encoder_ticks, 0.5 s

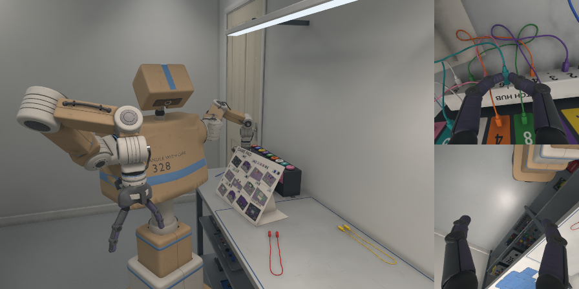R joints 145 41 -131 118 -72 33 68, 338 -319 270, 0 0 -100, 0 100 0, 126, tips 0 -74 146, 0 74 147. L joints 73 134 -104 84 -64 16 5, -81 686 95, 0 -1 -100, -80 60 -1, 4, tips 0 9 144, 0 -11 145. Torso joints 513. Base. Camera 969 -683 699, -66 71 -25, 73 68 0
3694,2519,560,3387,1234,2423,2816,126,0,-74,146,0,74,147,2878,3570,865,3003,1316,2225,2104,4,0,9,144,0,-11,145,513,0,0,2048

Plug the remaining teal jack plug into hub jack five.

3695,2520,560,3387,1233,2424,2815,126,0,-74,146,0,74,147,3008,3506,684,2850,1392,2223,2057,0,0,-26,118,0,38,103,512,0,0,2048
